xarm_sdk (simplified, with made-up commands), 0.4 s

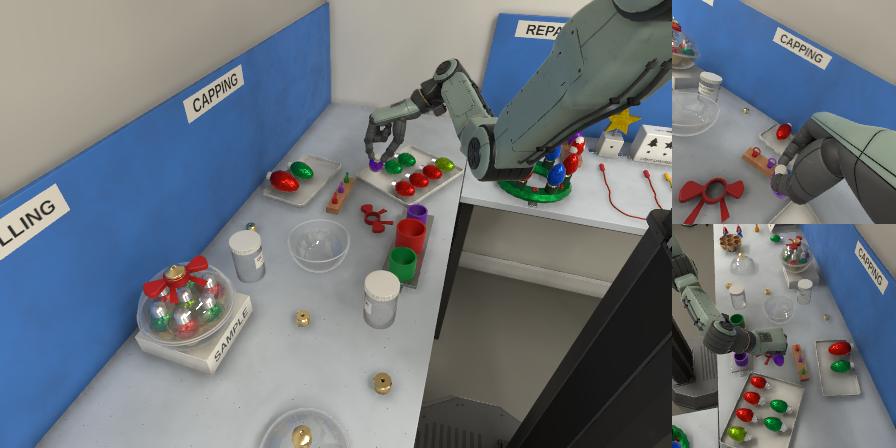R 408 -496 158, 17 17 -97, 98 2 17, 4, tips 20 40 148, 21 73 149, 8 54 76, -14 51 68. Base. Camera 275 452 713, 20 -74 -64, -97 -25 -1
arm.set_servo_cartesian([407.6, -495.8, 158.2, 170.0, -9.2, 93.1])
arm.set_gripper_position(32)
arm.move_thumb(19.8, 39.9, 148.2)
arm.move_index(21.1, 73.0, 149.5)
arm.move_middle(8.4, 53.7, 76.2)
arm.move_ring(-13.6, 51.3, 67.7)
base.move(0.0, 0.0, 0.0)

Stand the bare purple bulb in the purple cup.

arm.set_servo_cartesian([343.9, -458.1, 157.1, 173.0, -23.9, 84.3])
arm.set_gripper_position(0)
arm.move_thumb(20.7, 48.2, 145.9)
arm.move_index(22.2, 64.9, 147.1)
arm.move_middle(8.4, 53.5, 76.4)
arm.move_ring(-13.6, 50.5, 68.2)
base.move(-0.1, 0.0, 0.0)
